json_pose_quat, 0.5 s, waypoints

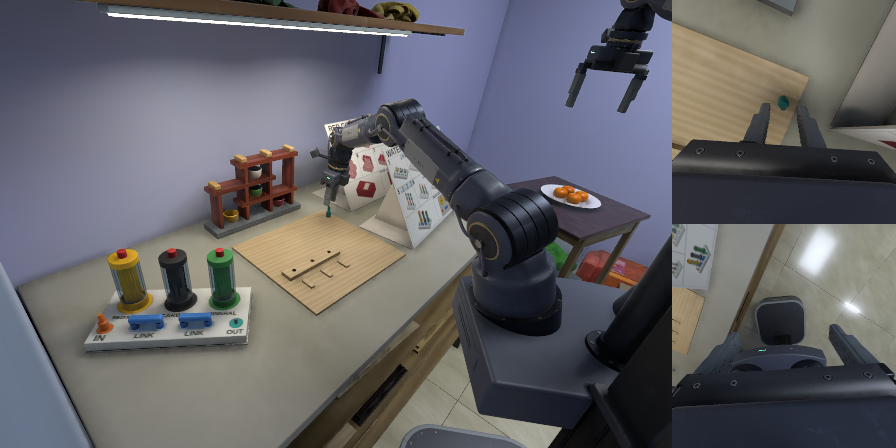R 440 -64 485, 0 0 -100, 0 -100 0, 110. L 582 567 73, 5 13 -99, 93 -36 0, 33. Base. Camera -482 463 603, 86 6 -50, 12 -99 8
{"right": {"position": [0.440, -0.064, 0.485], "rotation": [0.001, 1.000, 0.000, -0.001], "gripper": 0.110}, "left": {"position": [0.582, 0.567, 0.073], "rotation": [0.039, -0.822, -0.565, -0.057], "gripper": 0.033}, "base": [0.000, 0.000, 0.000]}

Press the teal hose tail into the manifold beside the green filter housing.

{"right": {"position": [0.441, -0.064, 0.485]}, "left": {"position": [0.582, 0.567, 0.042], "rotation": [0.041, -0.822, -0.565, -0.059]}}
